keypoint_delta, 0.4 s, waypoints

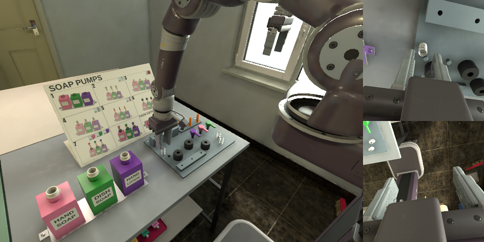R 380 157 782, 0 100 0, 73 0 68, 94. L -48 461 537, -1 100 0, 74 1 67, 30. Base. Camera 519, 3 55 83, 100 -5 0

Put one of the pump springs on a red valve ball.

R500500500 L499525500 B500500500
